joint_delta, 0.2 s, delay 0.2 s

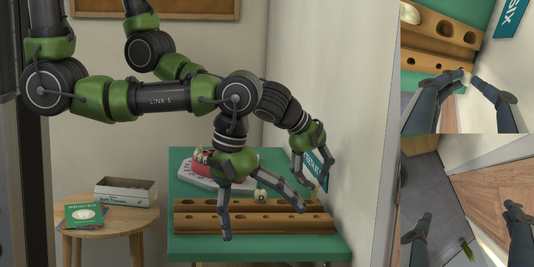R joints 6 -4 101 0 -107 0, 488 -265 169, 50 -5 -87, 86 -9 50, 126, tips 0 -75 146, 12 74 147, -12 74 147. L joints -23 13 69 -49 -48 -113, 616 89 121, 24 8 -97, 90 35 25, 12, tips 0 15 145, 12 -15 147, -12 -14 147. Torso joints 845. Base. Camera 473 -1195 581, -10 96 -27, 99 11 2

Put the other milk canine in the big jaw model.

R500501499500500500500i500500500m500500500 L570407678527264587488t500491497i500507498m500506498 B500500500
